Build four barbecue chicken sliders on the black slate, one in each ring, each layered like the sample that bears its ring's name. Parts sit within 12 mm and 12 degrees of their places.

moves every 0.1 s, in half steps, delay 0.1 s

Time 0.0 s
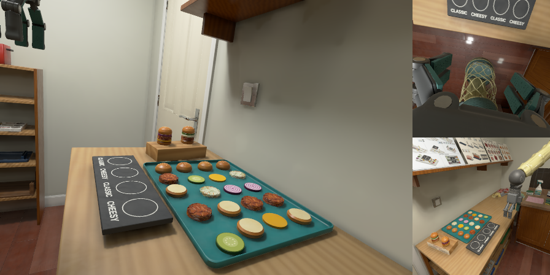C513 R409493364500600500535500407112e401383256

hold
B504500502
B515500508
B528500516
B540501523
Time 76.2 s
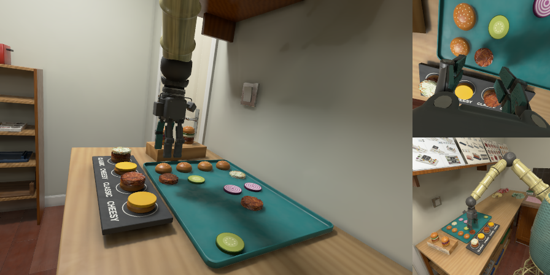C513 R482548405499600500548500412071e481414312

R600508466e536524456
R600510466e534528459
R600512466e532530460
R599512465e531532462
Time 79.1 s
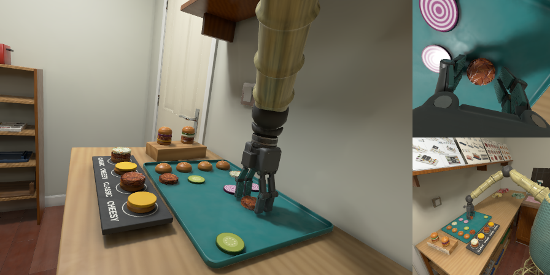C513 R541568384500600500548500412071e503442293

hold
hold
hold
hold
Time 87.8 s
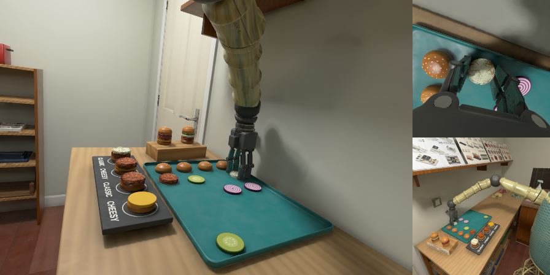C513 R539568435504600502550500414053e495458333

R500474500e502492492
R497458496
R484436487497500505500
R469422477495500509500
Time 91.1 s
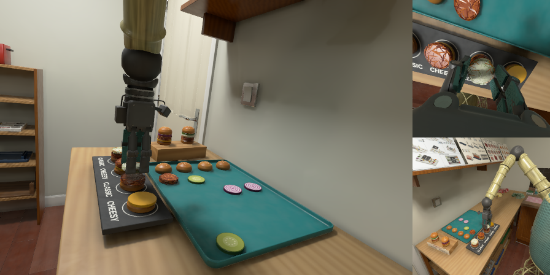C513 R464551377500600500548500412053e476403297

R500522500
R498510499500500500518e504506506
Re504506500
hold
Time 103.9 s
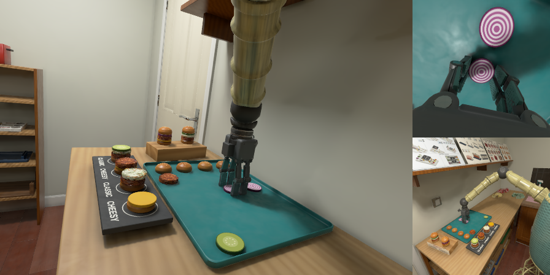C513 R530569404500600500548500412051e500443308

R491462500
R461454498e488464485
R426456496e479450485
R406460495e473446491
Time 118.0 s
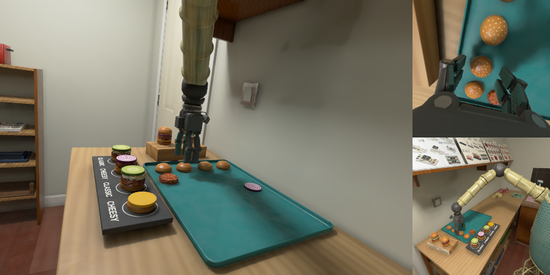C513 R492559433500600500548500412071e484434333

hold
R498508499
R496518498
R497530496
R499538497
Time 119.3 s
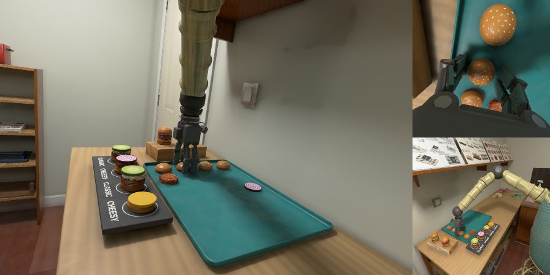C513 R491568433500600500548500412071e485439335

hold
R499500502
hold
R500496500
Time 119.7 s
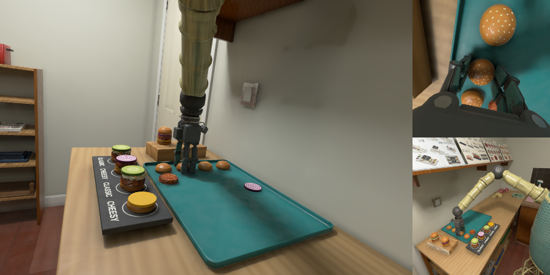C513 R491568433500600500548500412052e485439336

R500490500
R498472499
R494454499
R479432494e488458480
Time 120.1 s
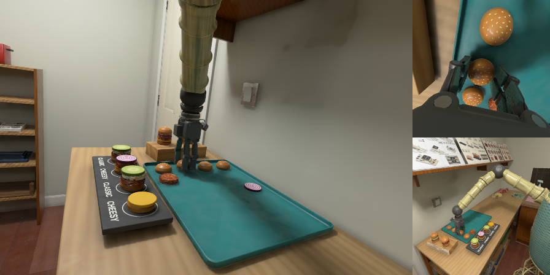C513 R491562433500600501548500412052e484435334

R459422488e481446475
R435426483e472438477
R415440477e467438481
R403454475e463442488
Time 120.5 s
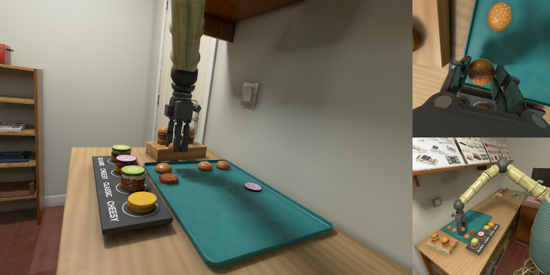C513 R480549430500600501548501412052e480425330

R401464474e462448492
R397476473e459454497
R397484473e459458502
R401492474e461464507
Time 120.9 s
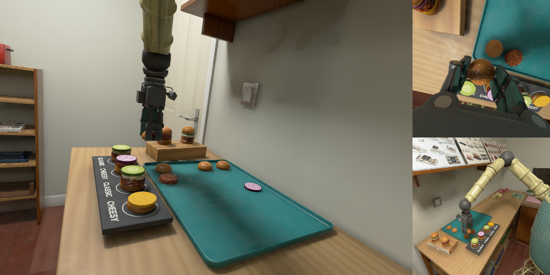C513 R456541424501600501548500412052e469410328

R411498477e463472511
R437506484e474484511
R461510489e486494511
R480508495e496500507
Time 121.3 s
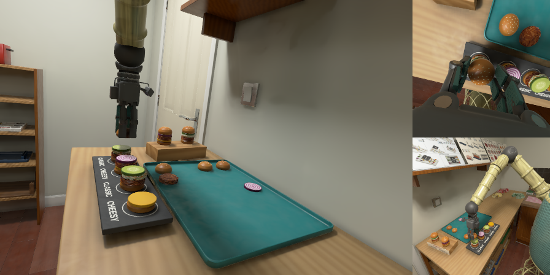C513 R442542420500600500548500412052e462406330

R492506498e500502504
Re501504503
hold
hold
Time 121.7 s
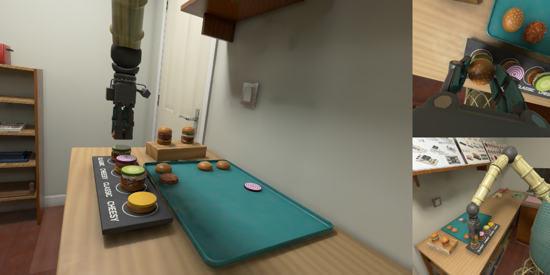C513 R441543420500600500548500412052e462406330

hold
R500514500
R502526501
R502532501
R500532500
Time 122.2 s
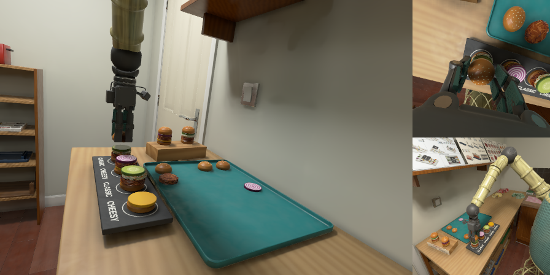C513 R441546420500600500548500412052e462407332

R498522499
R500510500500500500517e502506505
Re504504500
hold
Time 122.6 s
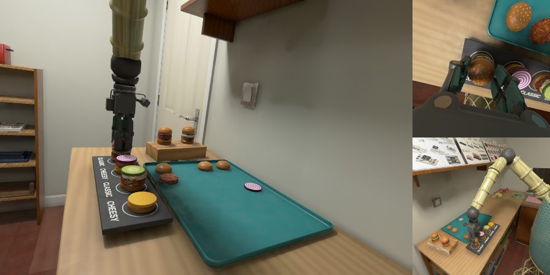C513 R441550420500600500548500412060e463409335

hold
hold
R498496499
R500490500
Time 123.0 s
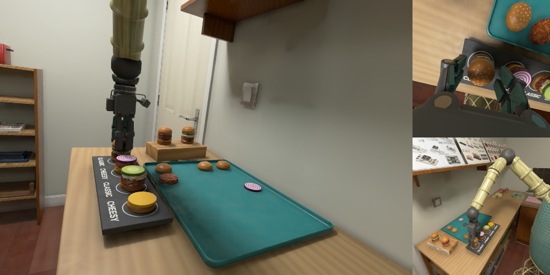C513 R441550420500600500548500412069e463409335

R500480500
R500472500e501490485
R502468501e502490483
R506470501e505492482
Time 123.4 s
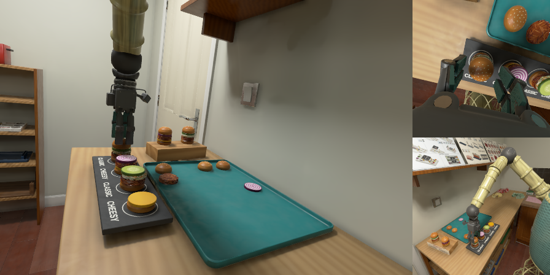C513 R441545420500600500548500412069e463407332

R515474501500494500500e512498481
R523478503500486500500e521506481
R529484504500476500500e528514480
R531490505498468499500e532520481
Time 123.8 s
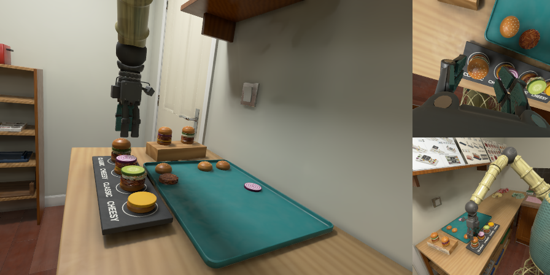C513 R446540420500600500557500418069e467408327

R531492505500466500500e536524482
R531494505500466500500e535524484
R533494506500466500500e532524485
R531498505500466500500e531526487
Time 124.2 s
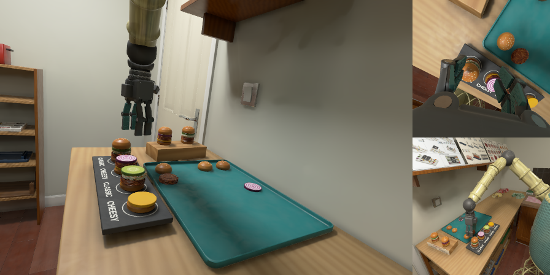C513 R452539421500600500574500433069e473412324

R532502503501466498500e530526486
R532504503500466500500
R531504505500466500500
R531506505500466500500
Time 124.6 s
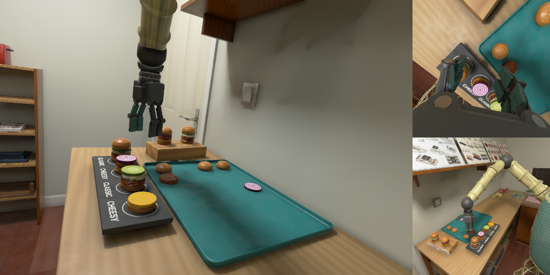C513 R459539422500600500589500454069e479418321

R531510505500464500500
R531510505501466498500e526532493
R529514504501466498500
R528516503500466500500
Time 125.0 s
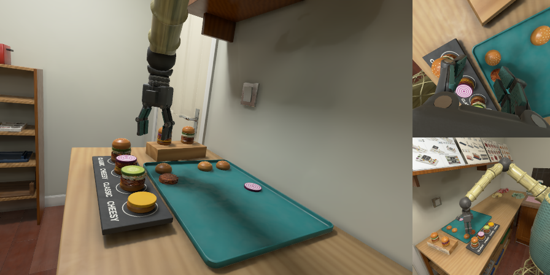C513 R466541423500600500598500479069e485424319

R525520504500466500500
R524522506500466500500
R521524504500466500500e521534499
R519526503501466498500e521534499
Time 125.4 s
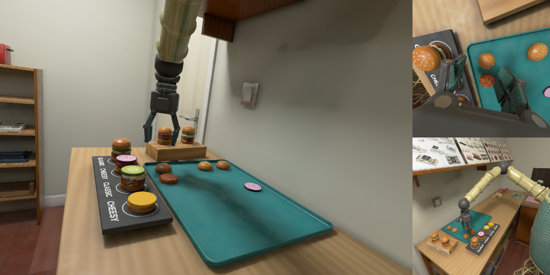C513 R472546424500600500600500508069e491433318

R515528501501466498500e518532500
R513528502500466500500e515530501
R508532502500466500500e516534504
R508532502500468500500
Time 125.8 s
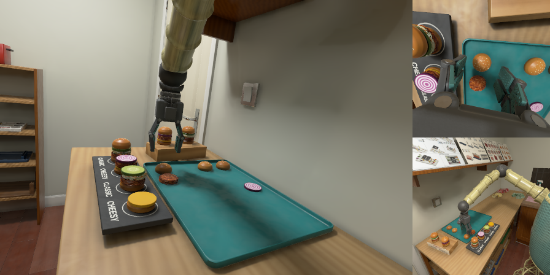C513 R475552424500600500595500531069e494438318

R504530500500474500500
R502526501501480498500
R500518500
R500508500500498500500
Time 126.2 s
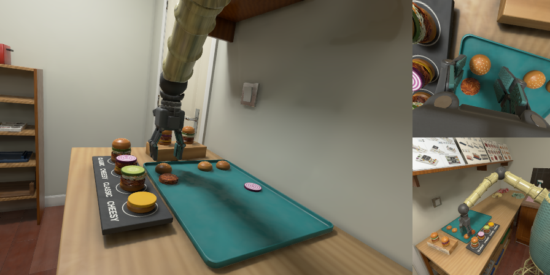C513 R475558424500600500588500548069e496443319

R500502500
hold
hold
R499506497
R501516494
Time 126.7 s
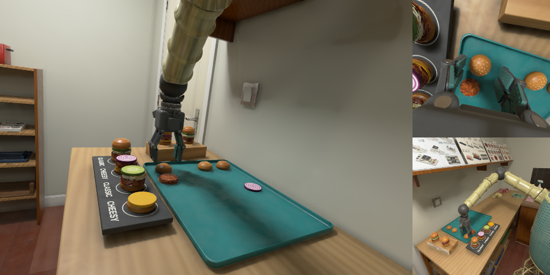C513 R476559424500600500588500548069e496444320

R502530496
R501538498e507524508
R500534500
R500524500
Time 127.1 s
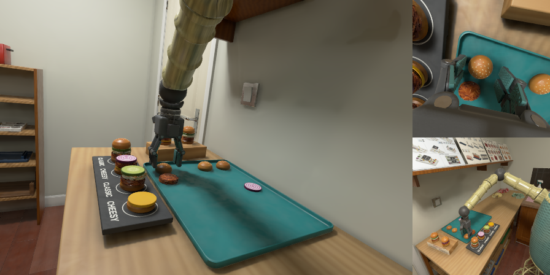C513 R476565423500600500588500548069e497447321

R500510500
R498504499
hold
R499500502500500500480
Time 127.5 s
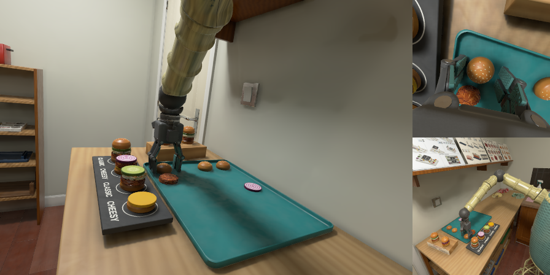C513 R476568423500600500588500548069e498449322

hold
hold
hold
hold
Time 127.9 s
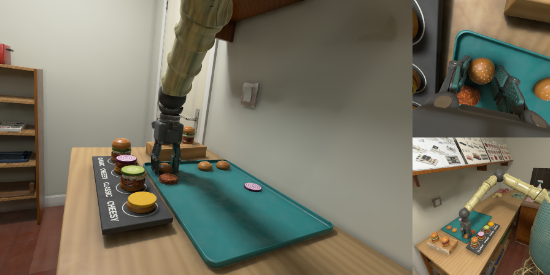C513 R476568423500600500588500548053e497449322

hold
R500498500500500500496
R500494500
R500486500
R498476499
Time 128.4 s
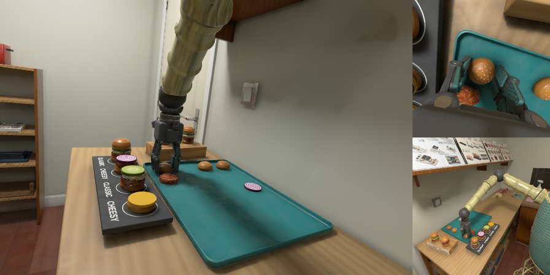C513 R476567423500600500588500548053e497448321

R498472499
R496470498e499488488
R496472496500504500500
R495472493500510500500
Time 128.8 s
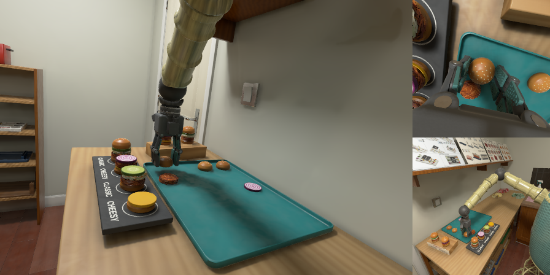C513 R475561423500600500588500547053e497445320

R491472491500520500500
R488474489500528500500
R488476487499532502500e491474491
R487476487499534502500e492474489
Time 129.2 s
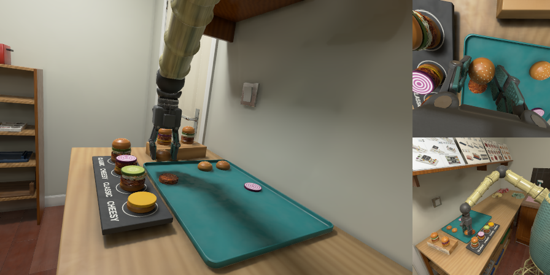C513 R473555421500600500596500529053e495438317

R485478486500534500500e489472490
R485478486500534500500e487470491
R484480483498534499500e487470491
R484480483498534499500
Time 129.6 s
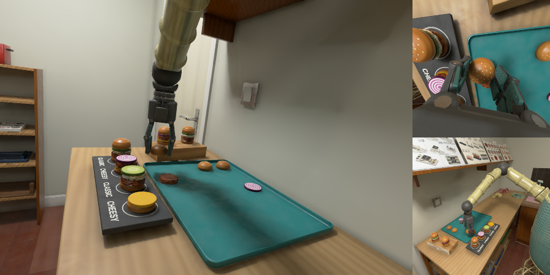C513 R470551418500600500600500506053e493434315

R482482482499534502500
R481484484500534500500
R482484482500534500500e484470492
R480484481500534500500e485472490
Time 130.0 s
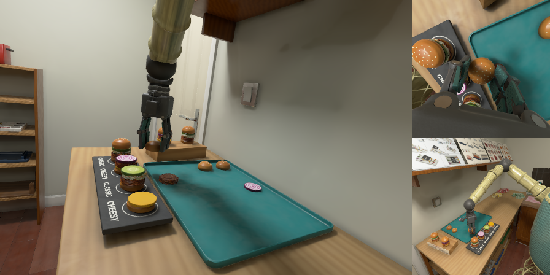C513 R466547413500600500597500477053e488425313

R482484482500534500500e484472492
R482484482500534500500
R480486481499534502500
R480486481499534502500
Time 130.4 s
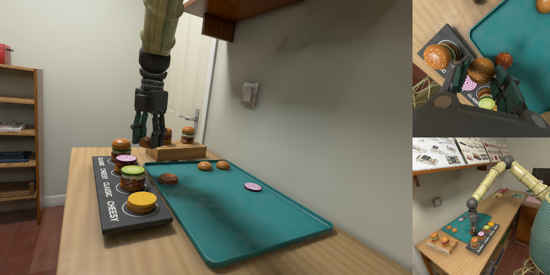C513 R462543409500600500588500453053e484418312

R480486481500534500500e479470494
R480488481500534500500e477470493
R479490480500534500500e476470494
R480488481500534500500e476470494
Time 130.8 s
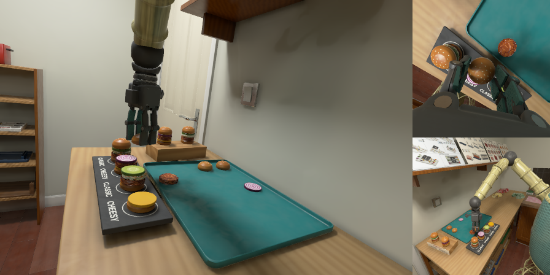C513 R458541405500600500573500431053e479411310

R479490480500534500500e473468495
R480492478499534502500e472470497
R481496479497530501500e477474497
R482498482500524500500e480480499
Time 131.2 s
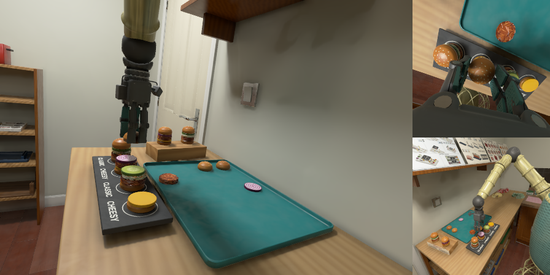C513 R454539401500600500554500416053e473404309

R485502486500516500500e485486499
R493504492e493494501
R498504499e501502503
hold
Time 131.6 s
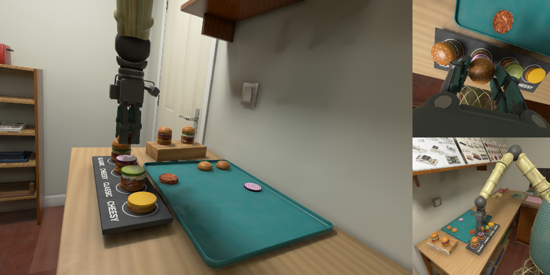C513 R452540399500600500548500412053e471403309

hold
hold
R496510498
R496522498
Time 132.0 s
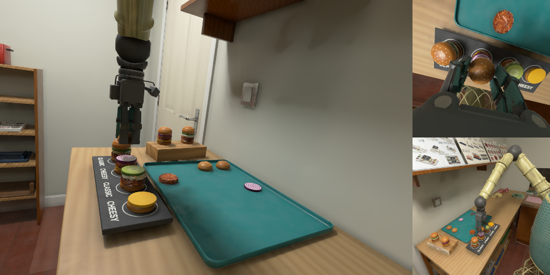C513 R452540399500600500548500412053e471403310

R498538499
R498546499e504518527
R498540499e505516525
R500528500e502510519
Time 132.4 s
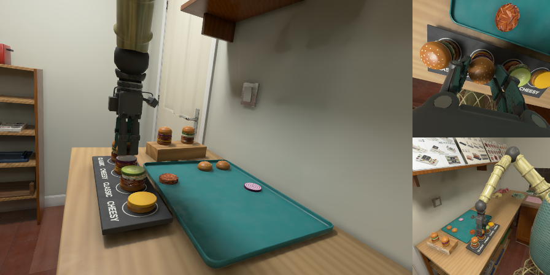C513 R451548398500600500548500412053e472405314

R500516500e499506511
R500506500501500498518e500504504
hold
hold
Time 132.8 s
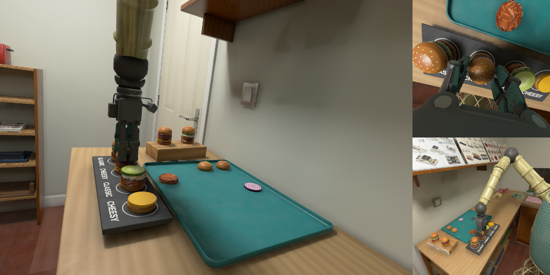C513 R452551398500600500548500412071e472407317

hold
hold
R498496499
R498490499
R499476502
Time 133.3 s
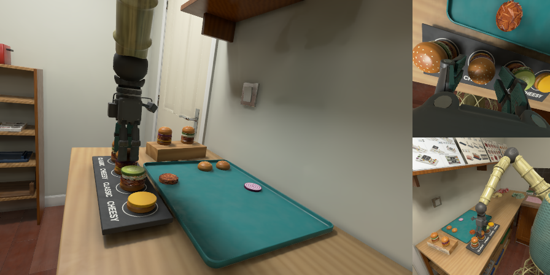C513 R451551398500600500548500412071e472407317

R505462503
R529452508
R558452514e525506459
R584470520e537524467
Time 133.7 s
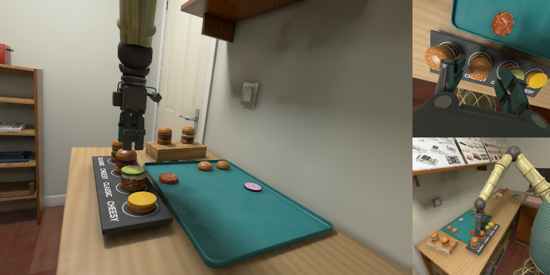C513 R458541400501600500548500412071e474405309

R596496524499500502500e539536484
R593526525e540546505
R580550523e537550519
R557568516e528550528
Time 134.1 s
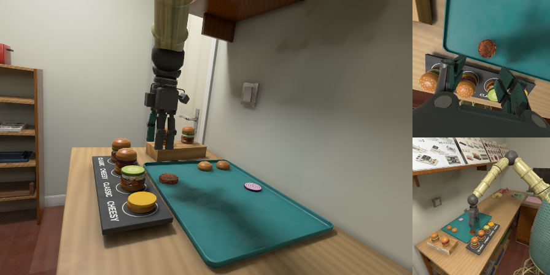C513 R477545405499600500548500412071e483415309

R535572511e520544531
R516558504e511530526
R504540502e506516519
R499520502e501508512
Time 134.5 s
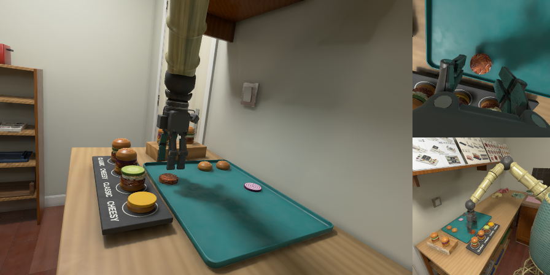C513 R482558406499600500548500412071e486422314

R500508500
hold
hold
hold
R498510499
